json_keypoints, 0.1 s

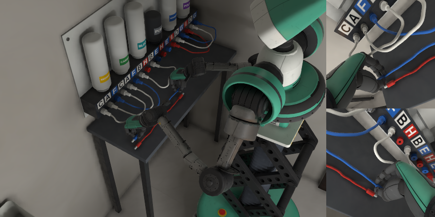R 452 -14 60, 3 -10 -99, 100 1 3, 6, tips 15 35 124, 23 55 126, 6 56 126, -9 40 59, -21 40 53. L 452 315 59, 2 10 -99, -100 -1 -2, 6, tips 15 -36 124, 24 -56 126, 6 -58 125, -10 -41 58, -21 -41 53. Base. Camera -204 1028 1241, 40 -56 -73, -83 -55 -3
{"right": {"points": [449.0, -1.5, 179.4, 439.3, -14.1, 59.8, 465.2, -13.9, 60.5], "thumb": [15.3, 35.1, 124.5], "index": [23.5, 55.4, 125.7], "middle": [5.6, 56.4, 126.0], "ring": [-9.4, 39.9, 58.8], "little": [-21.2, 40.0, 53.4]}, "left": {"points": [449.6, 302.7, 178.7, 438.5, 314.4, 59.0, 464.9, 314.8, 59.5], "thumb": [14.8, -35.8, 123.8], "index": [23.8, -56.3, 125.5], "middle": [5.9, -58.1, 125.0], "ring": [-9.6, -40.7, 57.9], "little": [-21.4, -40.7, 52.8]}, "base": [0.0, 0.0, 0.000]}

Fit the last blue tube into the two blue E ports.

{"right": {"points": [438.5, -1.5, 192.5, 431.0, -14.5, 73.0, 451.0, -14.3, 73.4], "thumb": [17.1, 56.8, 116.5], "index": [21.4, 44.7, 121.4], "middle": [5.4, 45.3, 120.6], "ring": [-9.4, 40.4, 57.7], "little": [-21.1, 40.8, 52.5]}, "left": {"points": [439.1, 303.4, 192.2, 430.4, 315.1, 72.7, 450.4, 315.4, 72.9], "thumb": [17.0, -56.2, 116.0], "index": [21.1, -45.4, 121.4], "middle": [5.5, -49.1, 120.8], "ring": [-10.1, -41.5, 56.7], "little": [-21.2, -41.0, 52.3]}, "base": [0.0, 0.1, 0.000]}
